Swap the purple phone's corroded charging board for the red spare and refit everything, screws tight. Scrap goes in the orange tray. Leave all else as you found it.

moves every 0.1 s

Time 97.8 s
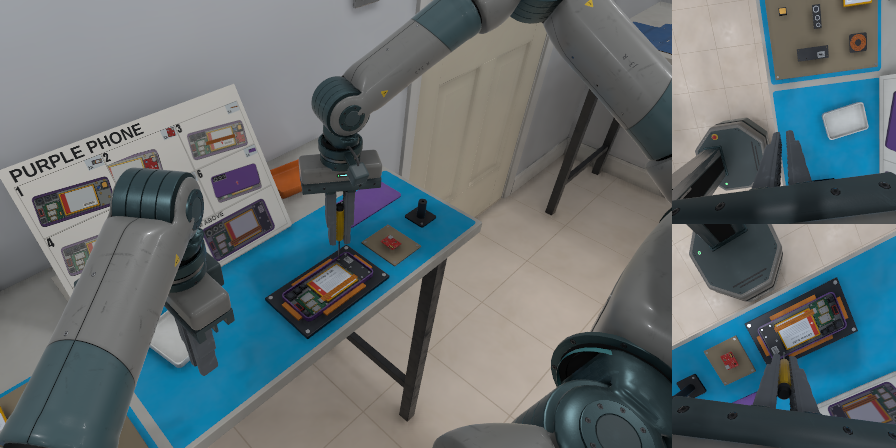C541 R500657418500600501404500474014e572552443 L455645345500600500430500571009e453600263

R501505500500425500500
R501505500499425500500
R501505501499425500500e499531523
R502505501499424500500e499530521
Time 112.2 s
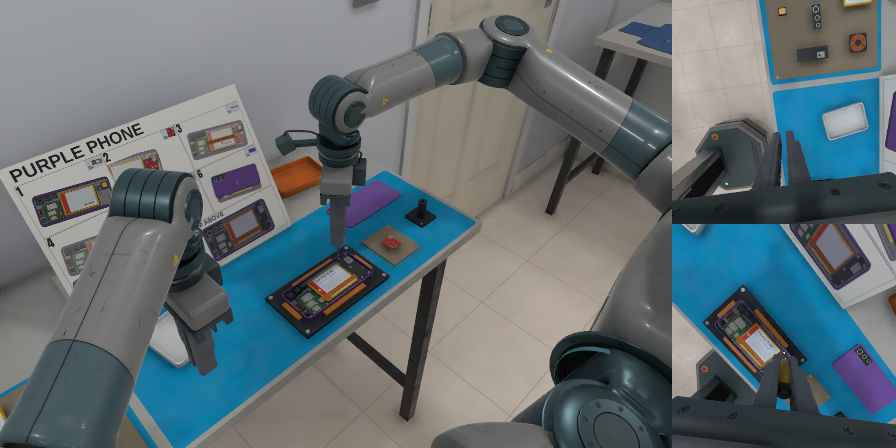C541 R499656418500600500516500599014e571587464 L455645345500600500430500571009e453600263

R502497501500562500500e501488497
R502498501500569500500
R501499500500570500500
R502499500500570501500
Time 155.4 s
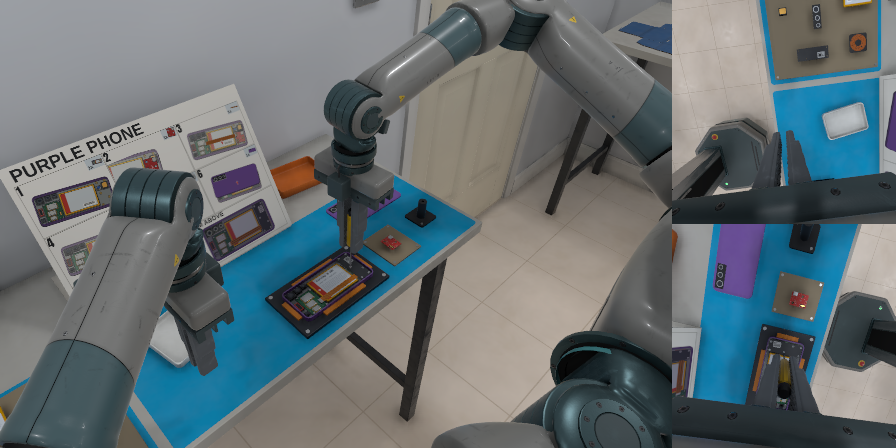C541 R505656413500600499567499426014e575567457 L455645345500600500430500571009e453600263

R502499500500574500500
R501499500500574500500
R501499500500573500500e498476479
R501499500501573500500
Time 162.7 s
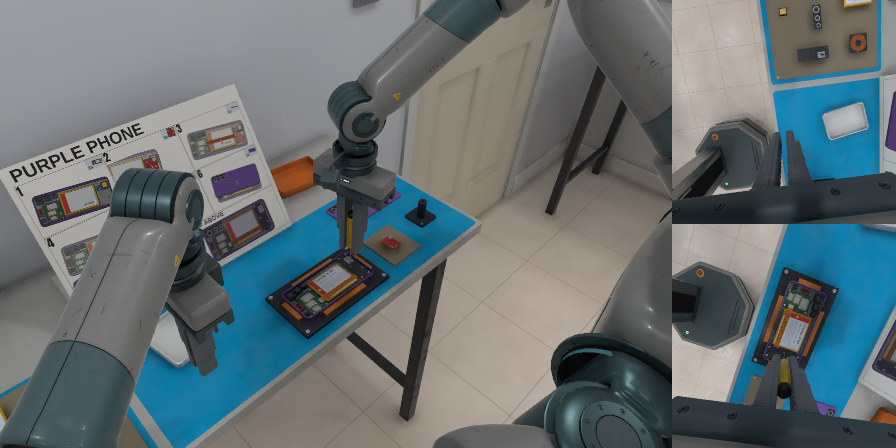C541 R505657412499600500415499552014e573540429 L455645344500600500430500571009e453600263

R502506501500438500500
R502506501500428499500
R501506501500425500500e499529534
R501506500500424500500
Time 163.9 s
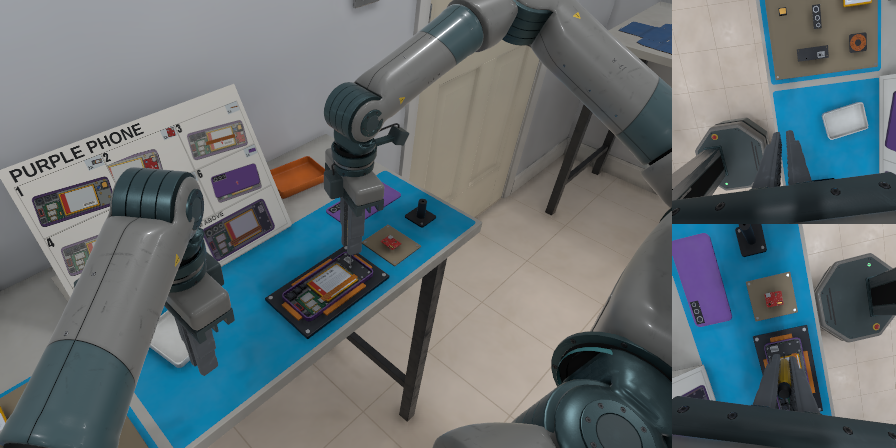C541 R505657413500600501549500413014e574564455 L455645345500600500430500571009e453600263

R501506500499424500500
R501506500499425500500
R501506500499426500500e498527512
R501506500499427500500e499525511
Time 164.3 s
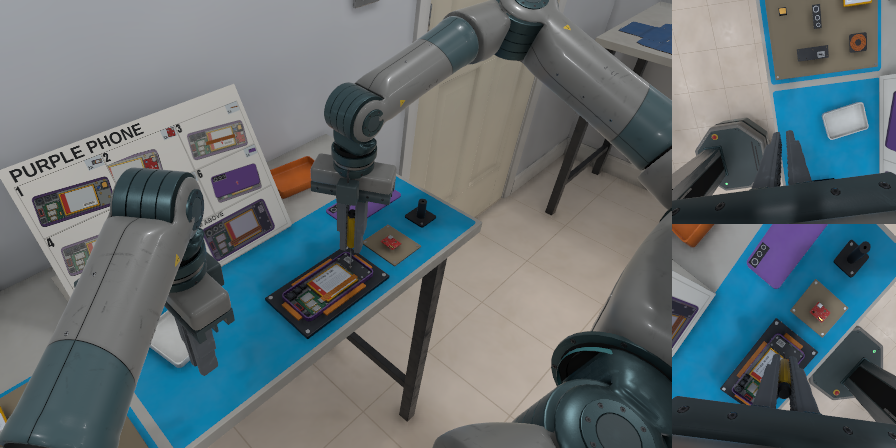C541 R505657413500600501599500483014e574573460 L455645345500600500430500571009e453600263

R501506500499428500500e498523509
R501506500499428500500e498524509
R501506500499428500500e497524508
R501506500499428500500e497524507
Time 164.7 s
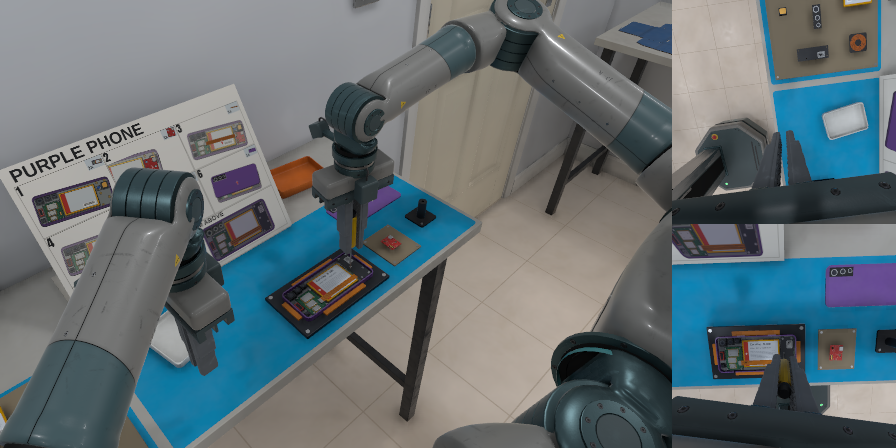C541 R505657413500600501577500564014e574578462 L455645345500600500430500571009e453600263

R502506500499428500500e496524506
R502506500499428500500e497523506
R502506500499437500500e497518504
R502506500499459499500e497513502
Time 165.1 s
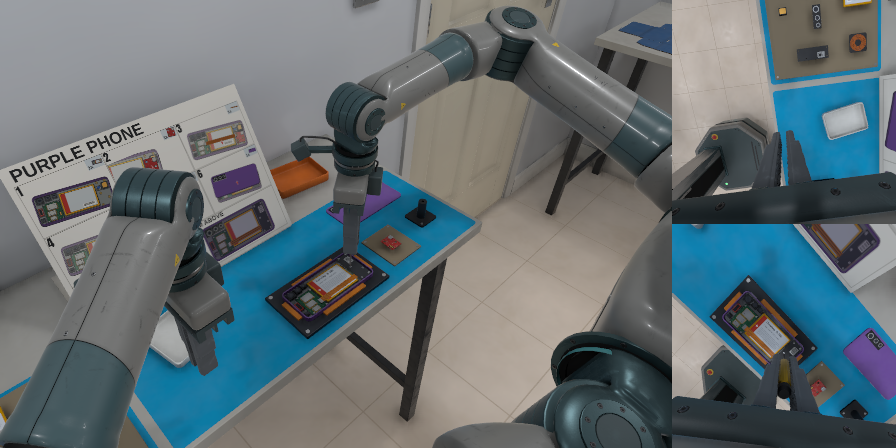C541 R505657413499600500508500600014e573584464 L455645345500600500430500571009e453600263

Re498511502
hold
R502506500500498500500
hold
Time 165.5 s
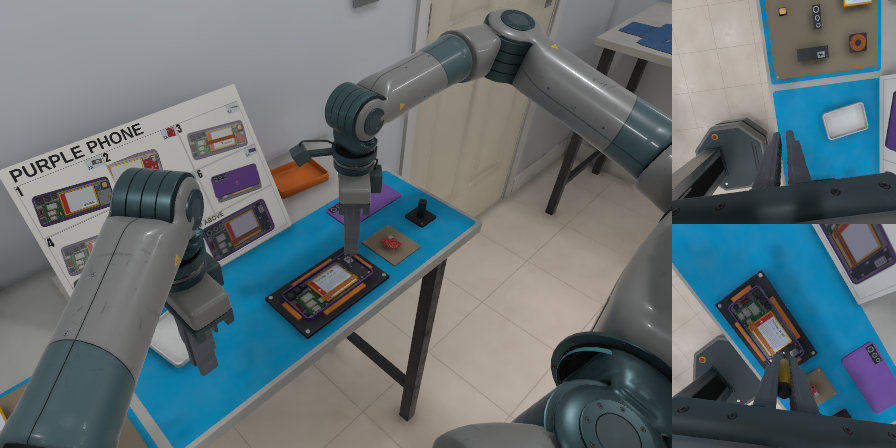C541 R505657413500600500499500600014e573585464 L455645345500600500430500571009e453600263

hold
R502500500
R502496500499503500500
R502494500499522500500
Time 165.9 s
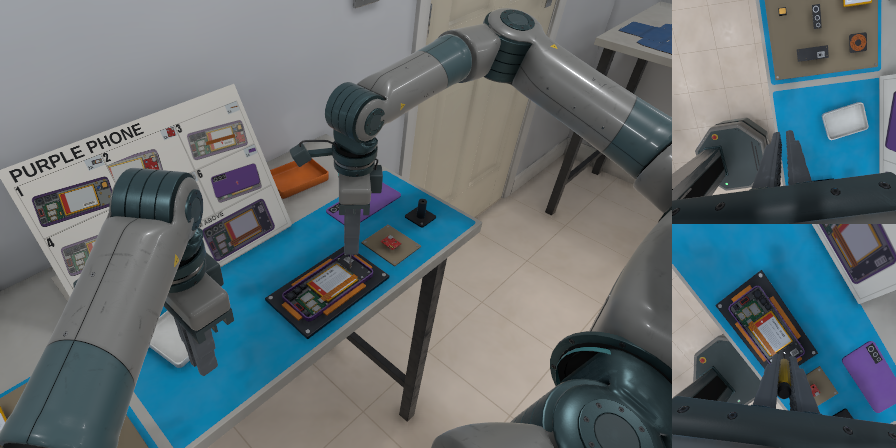C541 R505656412500600500502500600014e573585464 L455646345500600500430500571009e453600263

R502494501500544500500
R503495501500561500500e501484495
R503497500500567500500
R502498500500568500500
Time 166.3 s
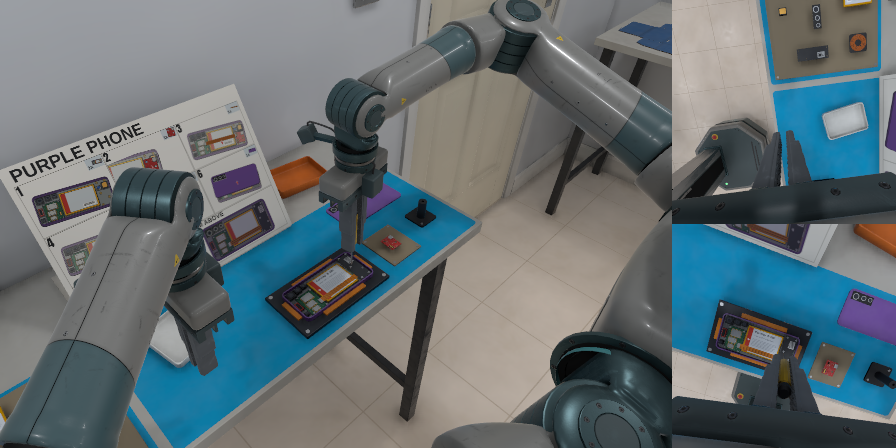C541 R506655413500600500566500575014e574580463 L455645345500600500430500571009e453600263

R503498500499568500500
R504499500500568500500e503483495
R504498500500568501500e504481494
R505499500500568501500e503480493
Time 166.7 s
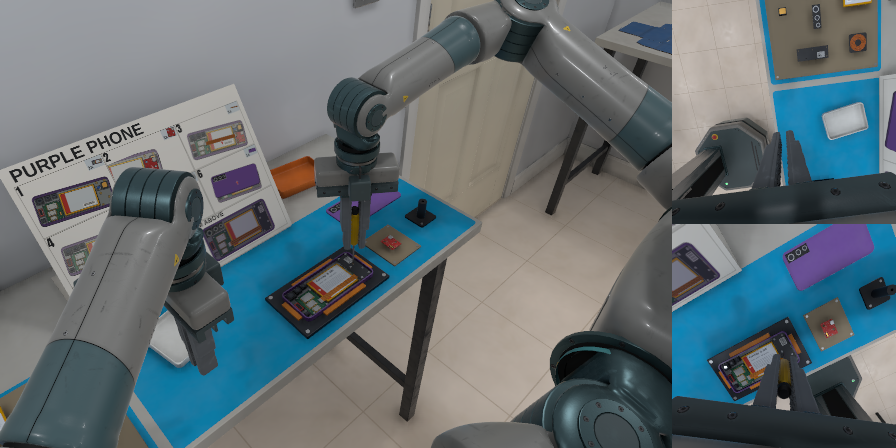C541 R506655413500600500600500502014e575574461 L455645345500600500430500571009e453600263

R504498500500568501500e503481493
R505499500500568500500e503481492
R505499500499568500500e502481490
R505499500500568500500
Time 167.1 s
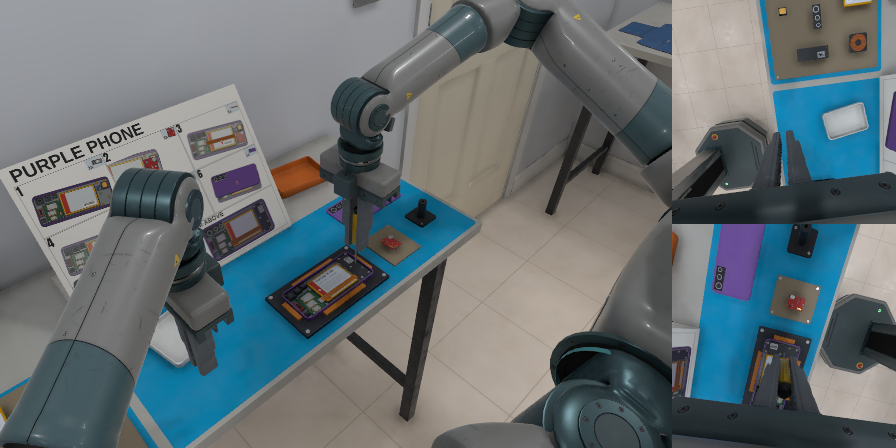C541 R508655413500600500569500428014e576567459 L455645345500600500430500571009e453600263

R505499500500568500500
R505499499500568500500
R505499500500568500500e502476485
R505499500500568500500
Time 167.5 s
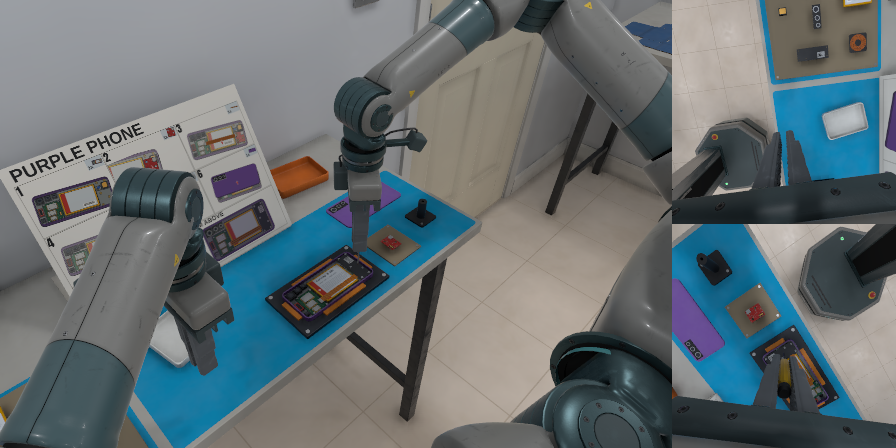C541 R509655413500600500494500400014e578559454 L455645345500600500430500571009e453600263

R505499500500568500500
R505500500500568500500
R505499500500568500500e500475475
R504499500500568500500
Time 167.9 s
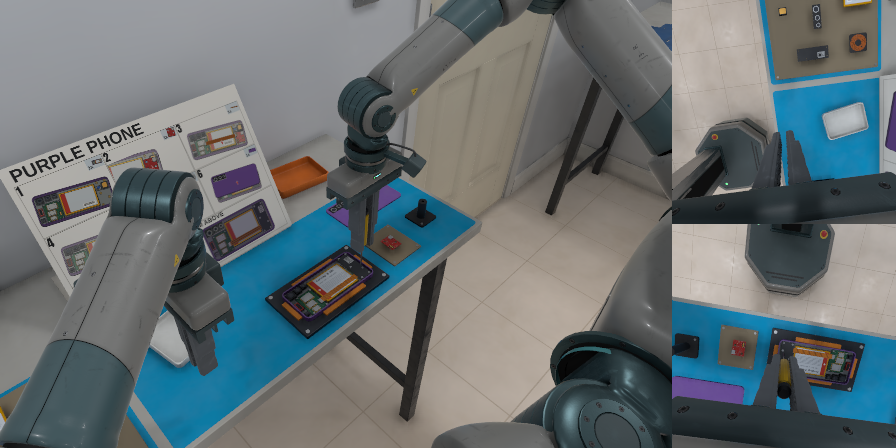C541 R510655412500600499422500437014e578550447 L455645345500600500430500571009e453600263

R504499500501568500500
R503500500501568500500
R503500500500568500500
R502500500500568500500
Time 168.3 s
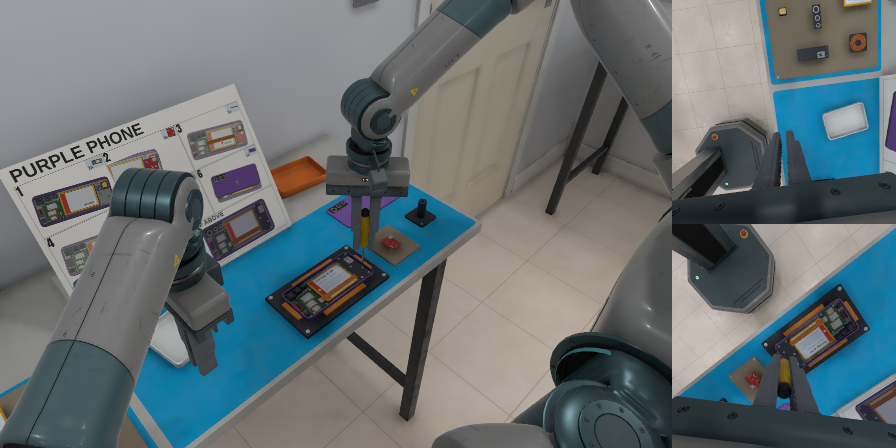C541 R511655412500600500401500514014e578540436 L455645345500600500430500571009e453600263

R502500501500564500500
R502500501500545500500
R502499500500523500500
hold
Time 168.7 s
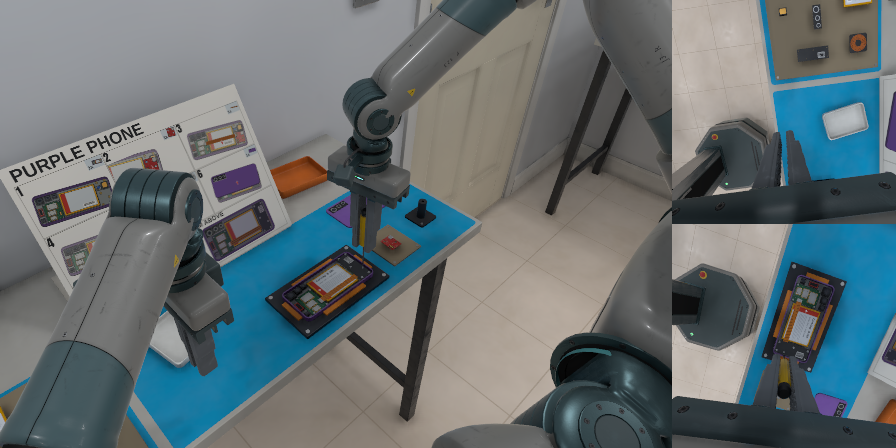C541 R511656412500600500420500560014e577535427 L455645345500600500430500571009e453600263

hold
hold
R501502500500500500500
R501505500
R501508500
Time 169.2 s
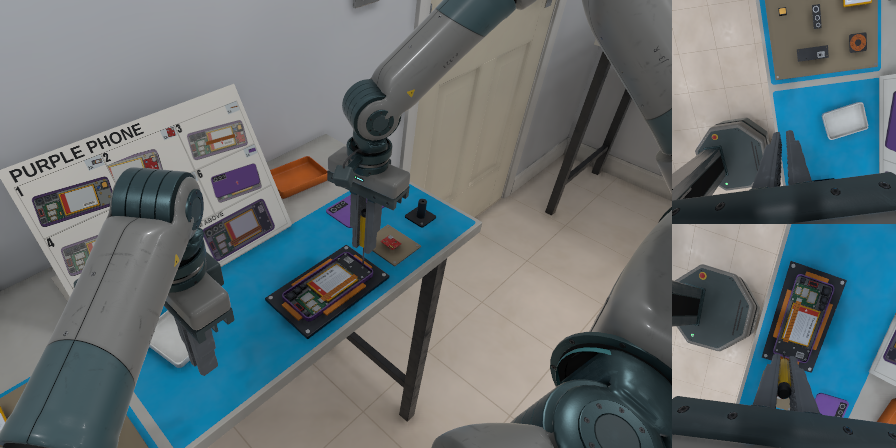C541 R511656412500600500420500561014e576536427 L455645345500600500430500571009e453600263

R501509500500497500500
R502507500500476500500
R502507500500452500500
R502507500500434500500
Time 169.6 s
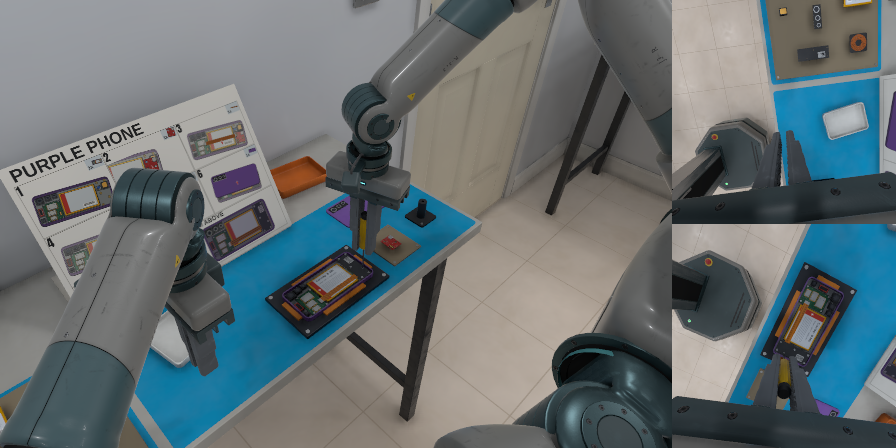C541 R511657412500600501408500540014e576538430 L455645344500600500430500571009e453600263

R501507500499427500500
R501507501499425500500
R501507501499425500500
R501507500499425500500
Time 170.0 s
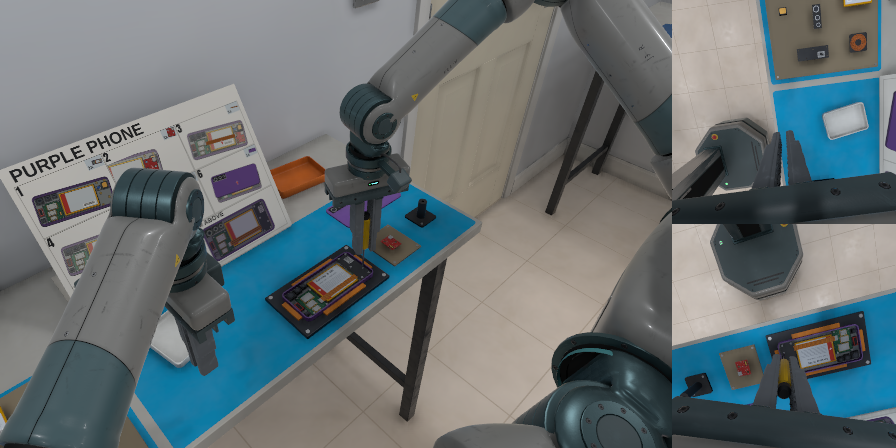C541 R511657412501600501411501455014e577547443 L455645345500600500430500571009e453600263

R501507500499426500500e499532531
R501507500499426500500e499532528
R501507501498425500500e499532526
R501507500499425500500
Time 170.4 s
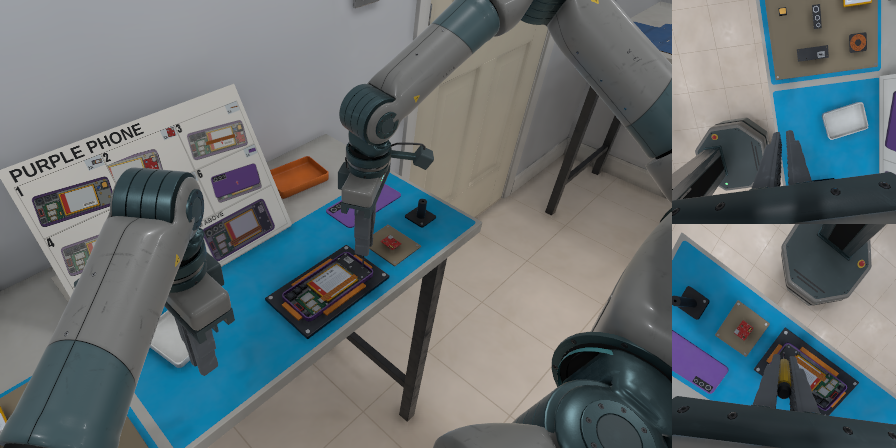C541 R511657412500600501480501402014e578556452 L455645345500600500430500571009e453600263

R501507500499425500500
R501507500499425501500
R501507500498425500500e499531519
R501507500498426500500e498529516
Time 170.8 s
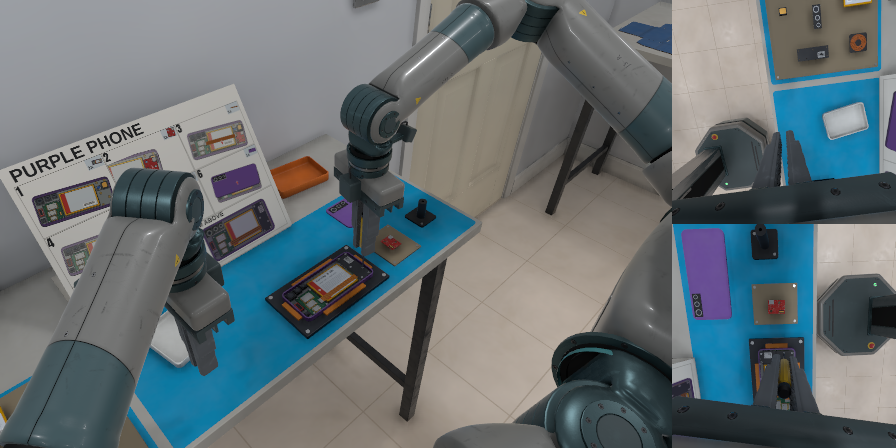C541 R511657413500600501564501423014e578565459 L455645345500600500430500571009e453600263

R501508500499426500500e497528513
R501508500499427500500e497527512
R501508500499427500500
R501508500499428500500
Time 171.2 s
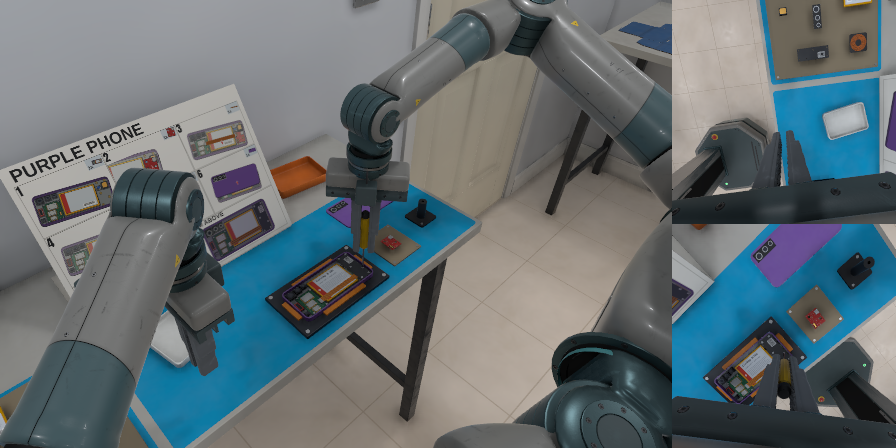C541 R511657413500600500600500500014e577572463 L455645345500600500430500571009e453600263

R501508500499429500500
R501508500500429500500e497523508
R501508500500429500500e497521506
R501508500500429500500e497521506
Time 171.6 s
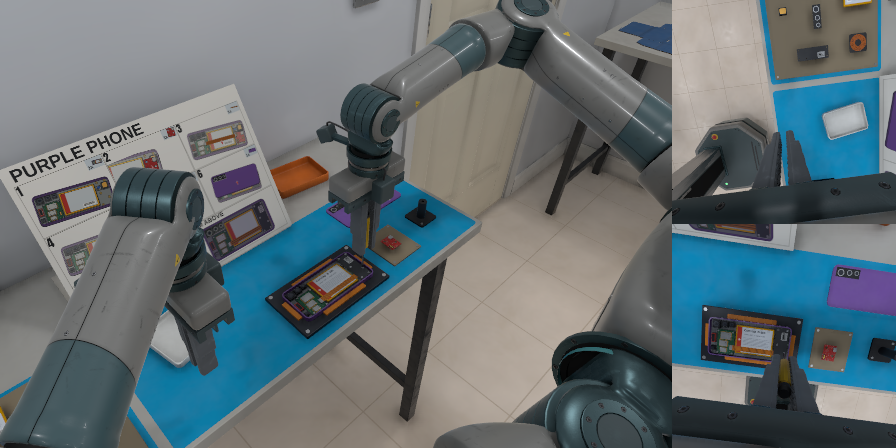C541 R511657413500600501565500576014e577579465 L455645345500600500430500571009e453600263

R501508500499429500500e498521506
R501508500499443500500e497518504
R501508500499466500500e498514503
hold
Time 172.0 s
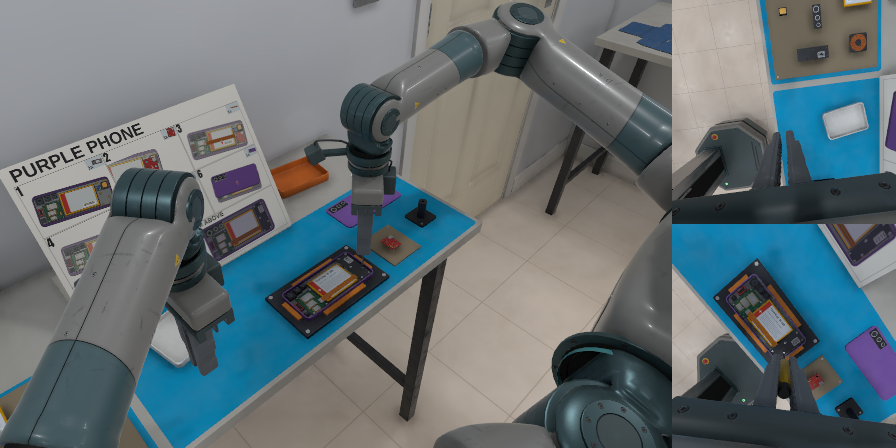C541 R511657413500600500502500600014e576583466 L455645345500600500430500571009e453600263

hold
hold
R501507500
R501502500500501500500
R501497500500506500500
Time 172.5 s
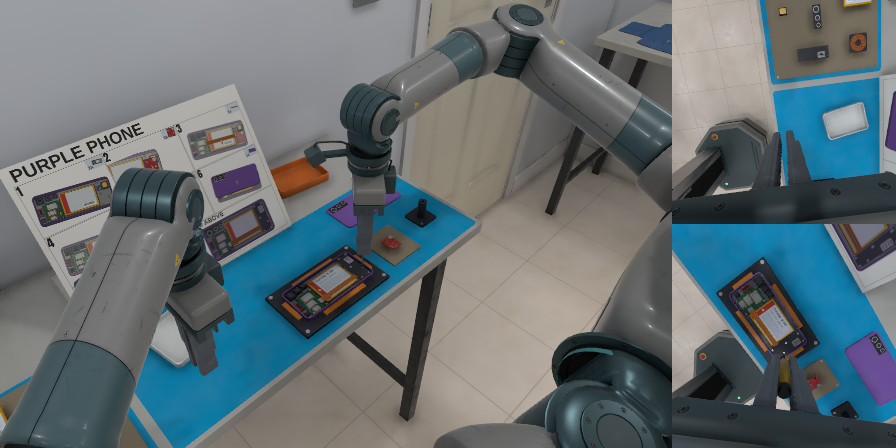C541 R511657413500600500500500600014e576583466 L455645345500600500430500571009e453600263

R501496500500525500500
R502496500500547501500
R503497500500562501500e502485496
R502498500500568500500
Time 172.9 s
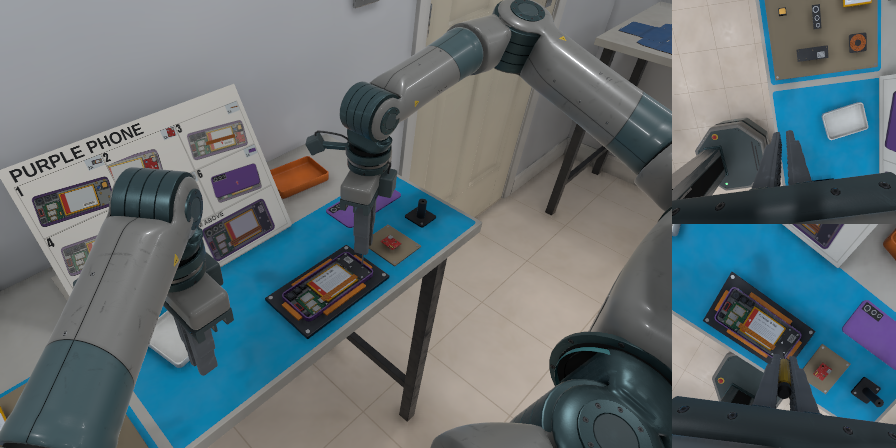C541 R511656413500600500543500590014e577580466 L455645345500600500430500571009e453600263

R501498500500570500500
R501499500500570500500e501482493
R501499500500571501500
R502499500499572501500
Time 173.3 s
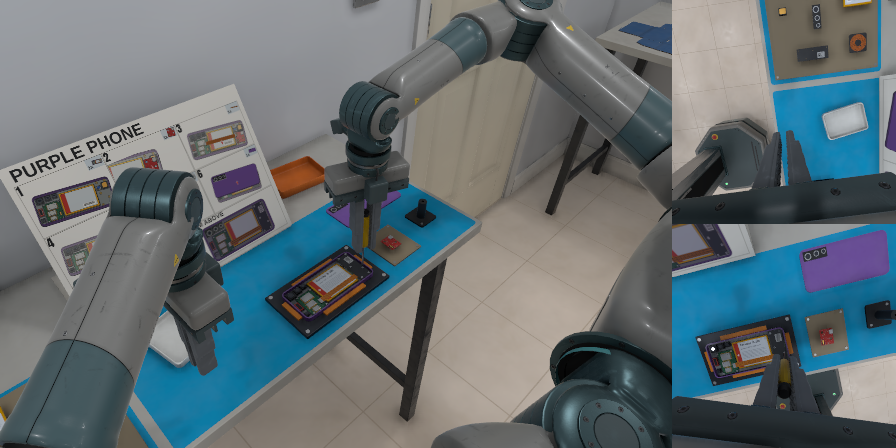C541 R511656413500600500596500527014e577574463 L455645345500600500430500571009e453600263

R502499500499573501500e501481491
R502499500500573500500
R501499500500573500500
R501499499500573500500e500478486
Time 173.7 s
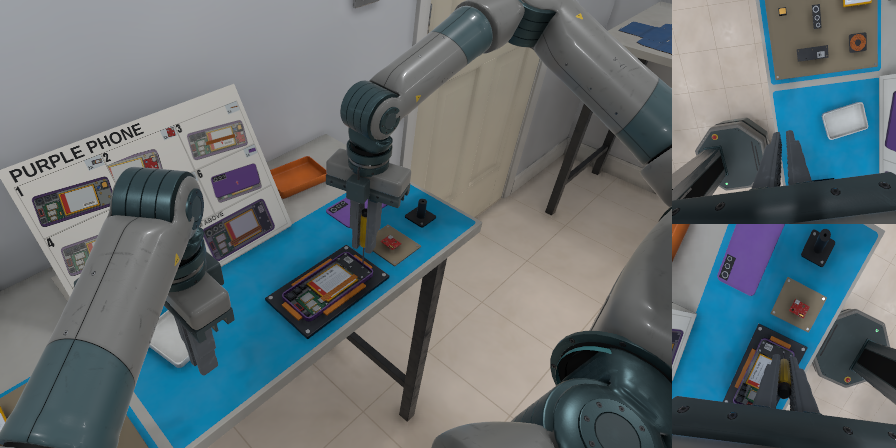C541 R511656413500600500582500443014e578566460 L455645345500600500430500571009e453600263

R501499500500574500500
R502499500500574500500
R502499500500574500500e499475481
R502499500500573501500
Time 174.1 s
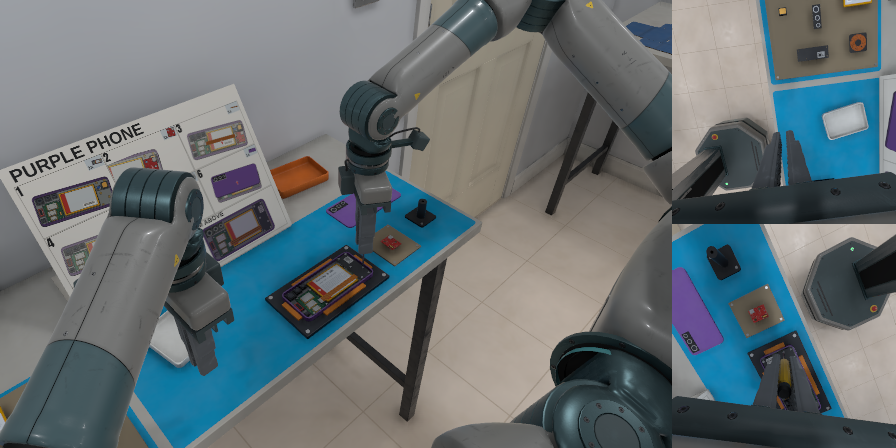C541 R511656412500600500506500400014e579558454 L455645345500600500430500571009e453600263

R501499500500573500500
R501499500500573500500e497474473
R501499500500574500500
R501499500500574500500
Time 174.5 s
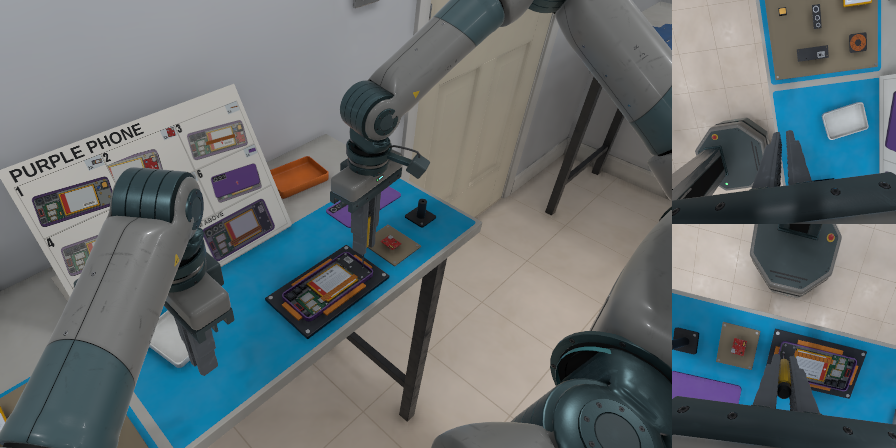C541 R511656412500600499426500432014e578548445 L455645345500600500430500571009e453600263

R502499500500574500500
R502499500500573500500
R502499500500573500500
R501499500500573500500
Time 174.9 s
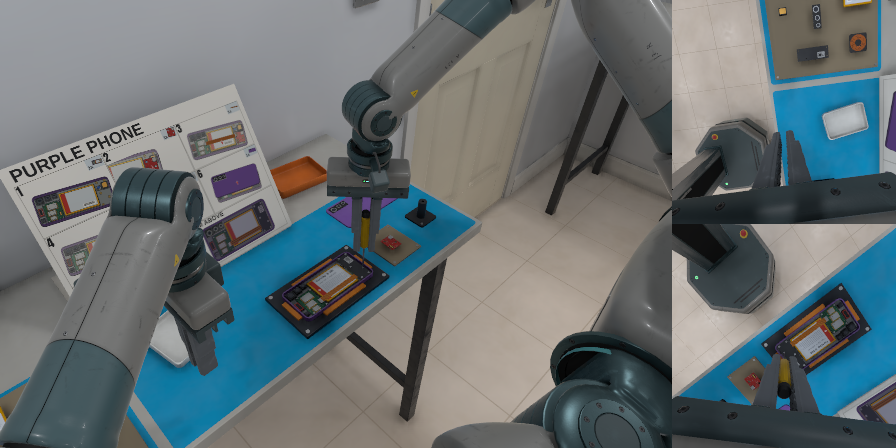C541 R511656412500600499401500515014e577539433 L455645345500600500430500571009e453600263

R501502500500556500500
R501506500
R502507501500493500500
R502505500500460500500e498520531
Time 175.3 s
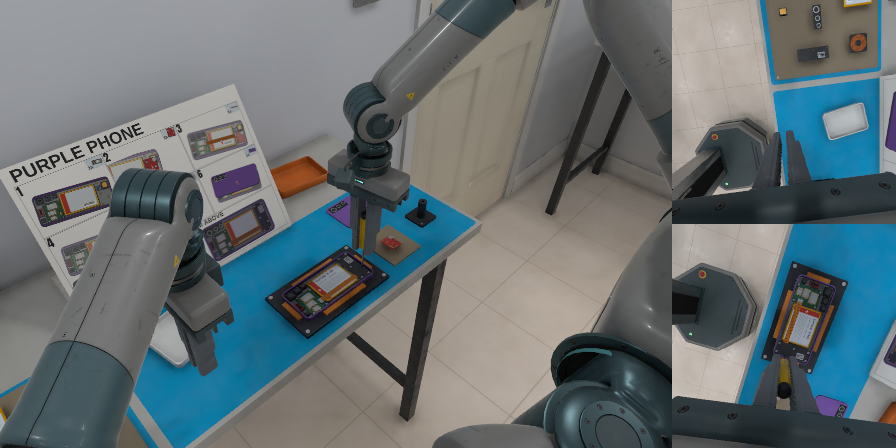C541 R511657412499600500418500557014e576535426 L455645344500600500430500571009e453600263

R502505501500438500500e501530546
R502505501500428499500e501534549
R501505501499426500500
R501505501499425500500
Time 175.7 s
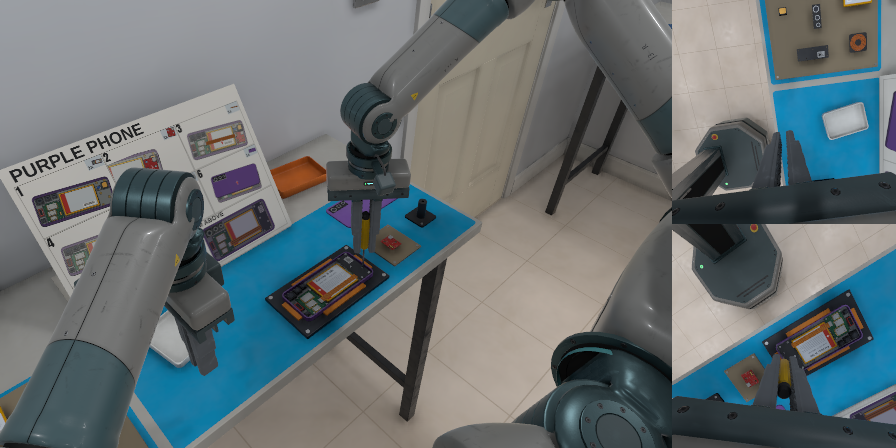C541 R511657412500600500402500482014e577544440 L455645345500600500430500571009e453600263

R501505501499425500500
R501505500499425500500
R501505500499425500500e499533528
R501505500499424501500e499532525
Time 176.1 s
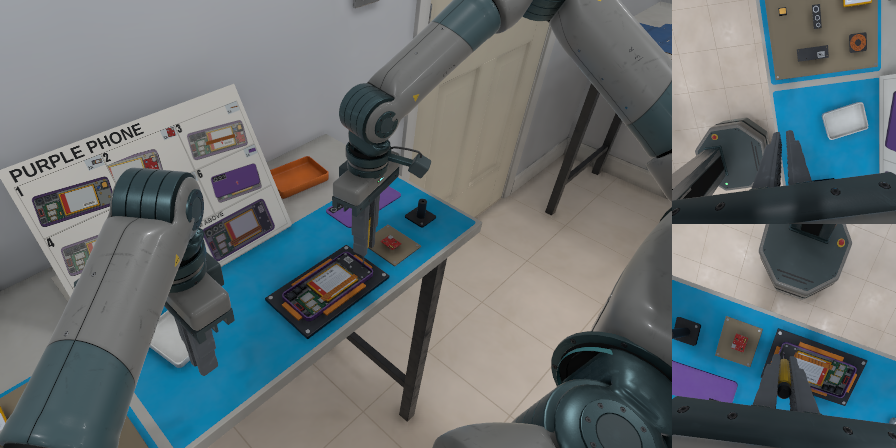C541 R511657412501600501452501412014e578554451 L455645345500600500430500571009e453600263

R501505500499424501500e499531523
R501505500499424501500e499532522
R501505500499425500500e498532520
R501505500499425500500e498531518
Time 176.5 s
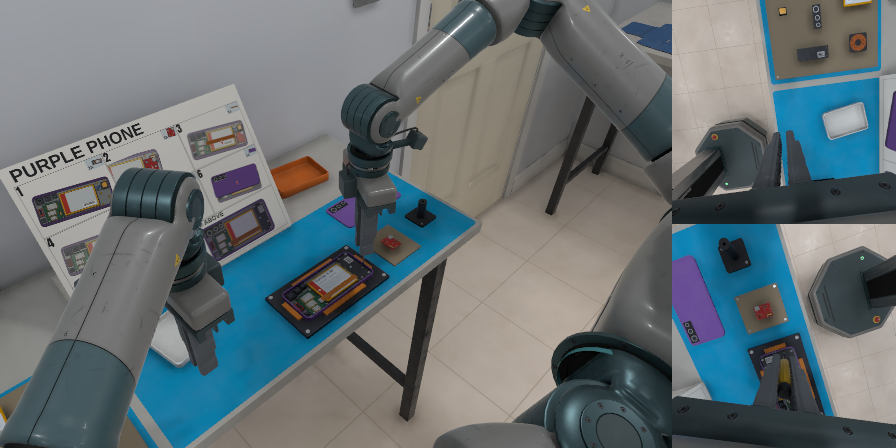C541 R511657413500600501539501408014e578563457 L455645345500600500430500571009e453600263

R501505500499425500500e497530516
R501505500499425500500e497530515
R501505500499426500500e497529513
R501505500499427499500e497528511
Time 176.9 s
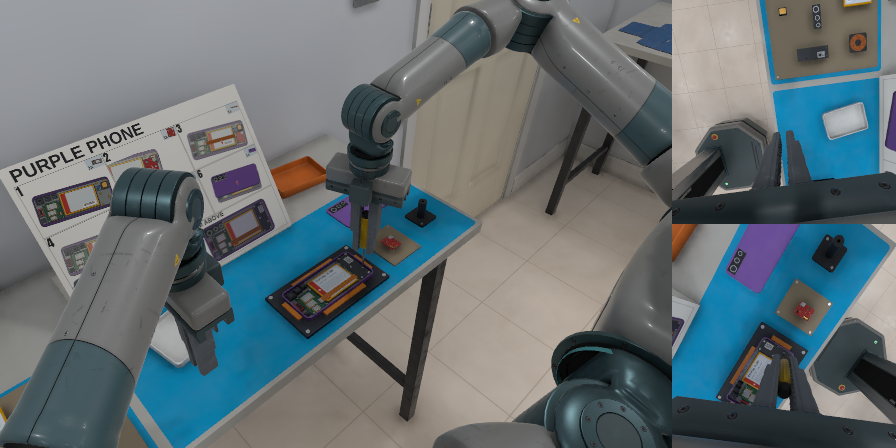C541 R511657413500600501596501472014e578571462 L455645345500600500430500571009e453600263

R501505500499427499500e497526510
R501505500499428499500e497525509
R501505500499428500500e498524509
R501505500499428500500e498524508
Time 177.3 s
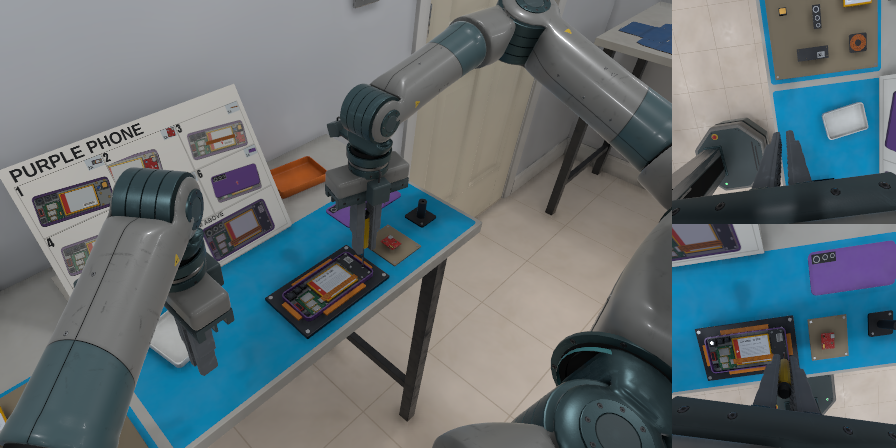C541 R511657413500600501584500555014e577577464 L455645345500600500430500571009e453600263

R501505500499428500500e497524507
R501505500499428500500e497523506
R501505500499437500500e497520505
R501505500499459500500
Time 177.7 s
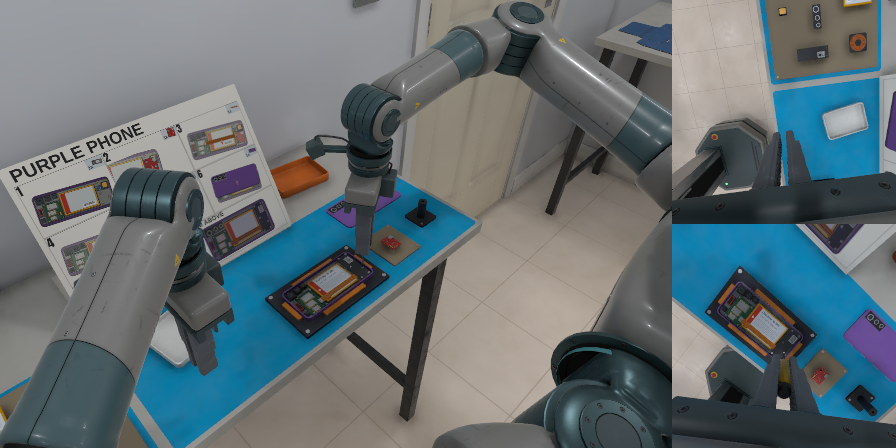C541 R511657413500600500515500599014e576583466 L455645345500600500430500571009e453600263

hold
hold
hold
hold
R501501500500500500500
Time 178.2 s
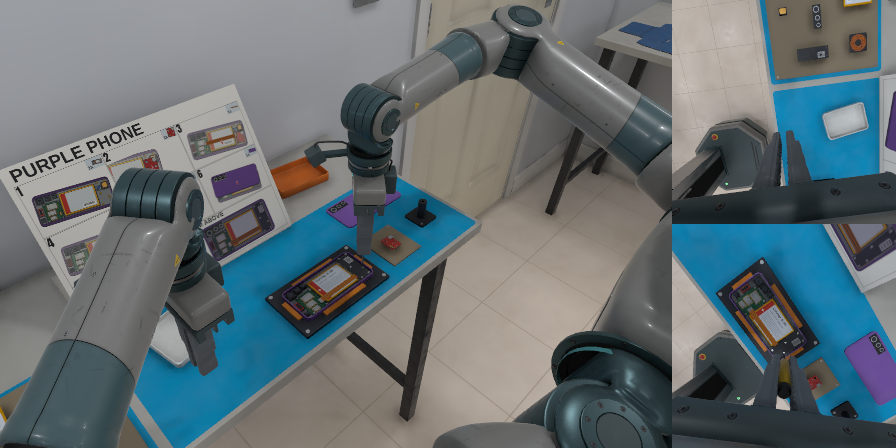C541 R511657413500600500500500600014e576584467 L455645345500600500430500571009e453600263

R501497500500505500500
R501496500500524500500
R501496500499547500500
R502497500500563501500e503486497
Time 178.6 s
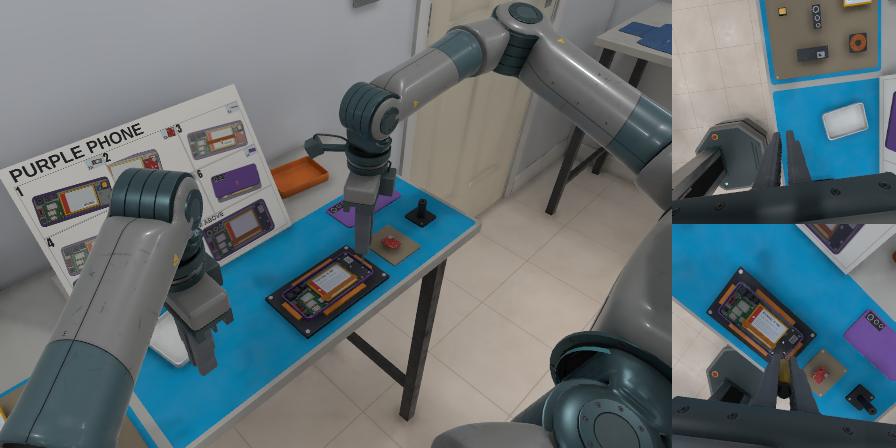C541 R511656412500600500534500594014e576583466 L455645345500600500430500571009e453600263

R502498501500568501500
R502499501500569500500e502482494
R501499500499570500500
R501499500499571500500
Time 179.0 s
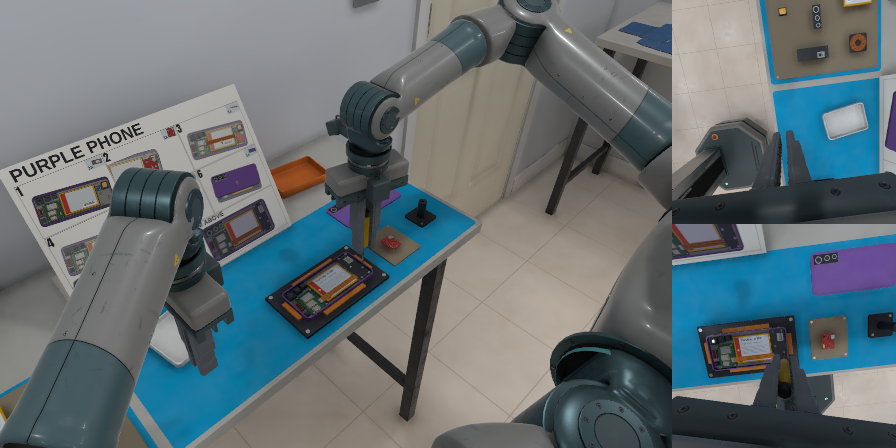C541 R511656413500600500593500537014e577576464 L455645345500600500430500571009e453600263

R502499500500572500500e501482492
R502499501500573500500
R502499500500574501500
R501499500500574501500e501478489
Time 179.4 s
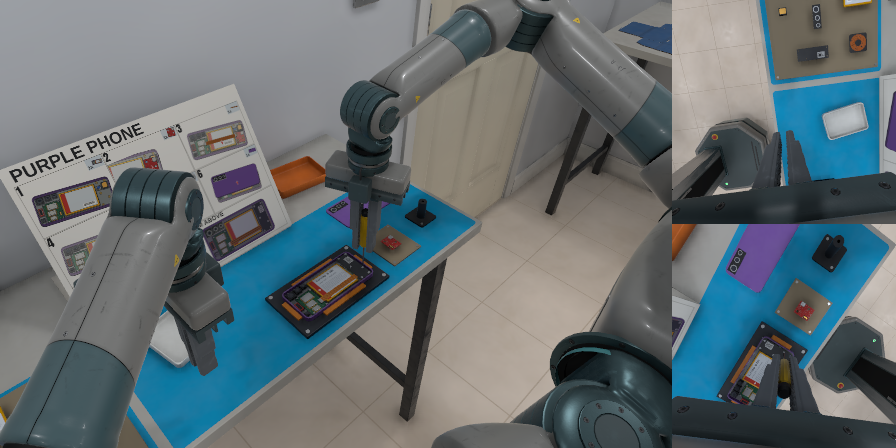C541 R511656413500600500588500452014e578570462 L455645345500600500430500571009e453600263

R501499500500573500500
R501499500500573500500
R502499500500574500500e499476483
R502499500500574500500
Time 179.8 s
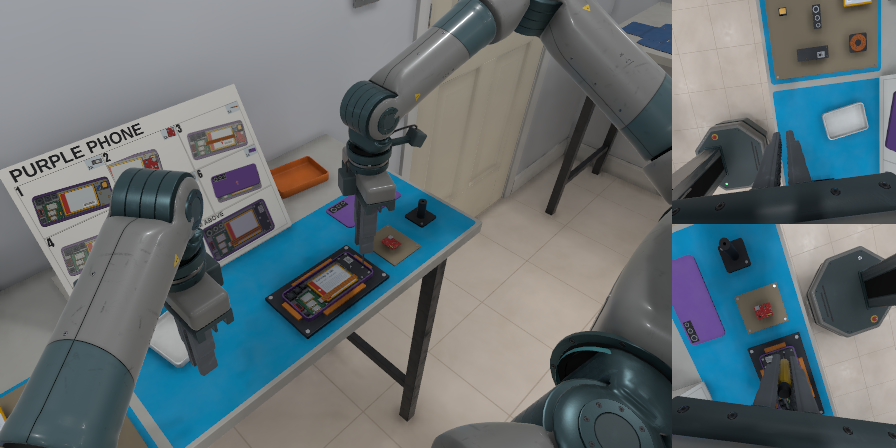C541 R511656413500600500517500402014e579561457 L455645345500600500430500571009e453600263

R502499499500574500500
R501499499500573500500e498475477
R501499500500573500500
R501499500500573500500
